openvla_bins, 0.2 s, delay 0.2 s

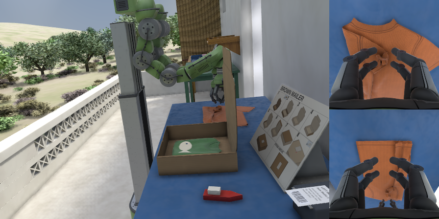R 330 -53 1558, 12 96 26, -99 8 14, 25, tips 19 -20 147, 18 20 146, -18 20 147, -18 -20 147. L 363 -59 1877, 11 96 26, 99 -8 -13, 31, tips 19 23 146, 18 -24 147, -18 -24 147, -18 24 146. Base. Camera 544, -12 -96 -26

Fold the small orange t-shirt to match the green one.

128 128 128 128 128 128 49 128 128 128 128 128 128 128 128 128 128 128 128 129 135 130 128 128 128 63 128 128 128 128 128 128 128 128 128 128 128 128 128 128 128
